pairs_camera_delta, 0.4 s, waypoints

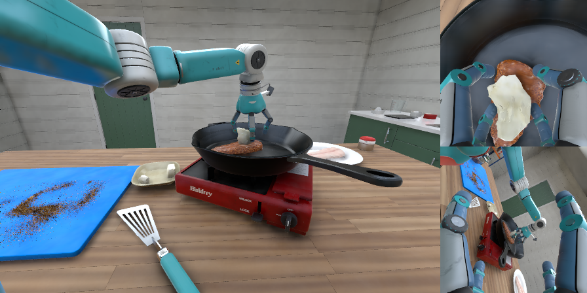R 223 -19 -17, -73 -17 67, 64 -53 56, 126, tips 0 -73 123, 72 0 123, 0 72 123, -72 0 123. L 100 -48 581, 12 82 56, 99 -5 -14, 67, tips 0 41 123, 40 0 123, 0 -40 123, -40 0 123. Camera 1270, 0 -94 -34

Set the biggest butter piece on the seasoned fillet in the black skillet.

R: position x=+0 y=+0 z=+0 | L: position x=+5 y=-5 z=+0 rotation rx=+0.0 ry=+0.1 rz=-0.2 grip=+13 thumb thumb_x=+0 thumb_y=+7 thumb_z=+0 index index_x=+7 index_y=+0 index_z=+0 middle middle_x=+0 middle_y=-8 middle_z=+0 ring ring_x=-7 ring_y=+0 ring_z=+0
